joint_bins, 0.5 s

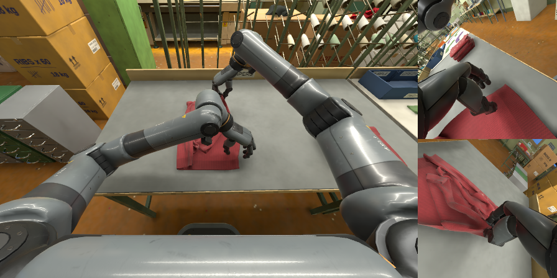R joints 71 33 -45 66 92 -85 -49, 660 -66 87, 0 -12 -99, -2 99 -12, 0, tips 16 46 120, 24 58 124, 6 58 124, -13 53 121. L joints 48 31 -52 122 71 -74 -11, 394 -104 40, -1 -1 -100, 12 99 -1, 46, tips 16 -16 124, 26 -77 125, 6 -78 125, -15 -78 121. Torso joints 535. Base. Head 0 53. Camera 124 0 482, 60 0 -80, 0 -100 0

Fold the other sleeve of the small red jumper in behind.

128 128 128 128 128 128 128 0 128 128 128 128 128 128 128 128 128 128 128 128 145 114 132 88 133 130 121 121 128 128 128 128 128 128 128 128 128 128 128 128 128 128 128 128 128 128
